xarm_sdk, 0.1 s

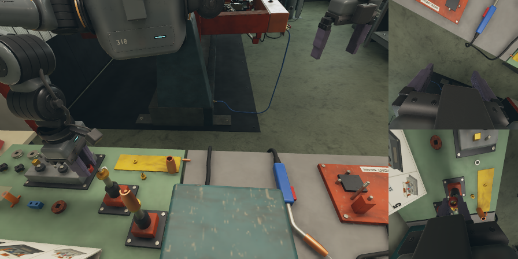R 485 -181 1039, 0 0 -100, -97 24 -1, 23. L 376 520 1210, 0 0 -100, 0 -100 0, 94. Base. Camera 840 70 1451, -72 8 -69, 17 98 -6
right.set_servo_cartesian([485.1, -181.3, 1038.9, -179.7, 0.0, -103.9])
right.set_gripper_position(208)
left.set_servo_cartesian([375.5, 520.1, 1210.3, -180.0, -0.1, 0.0])
left.set_gripper_position(850)
base.move(0.0, 0.0, 0.0)

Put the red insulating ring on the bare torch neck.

right.set_servo_cartesian([489.0, -158.5, 1055.9, -180.2, -0.2, -101.4])
right.set_gripper_position(155)
left.set_servo_cartesian([375.5, 520.2, 1210.2, -180.0, -0.1, 0.0])
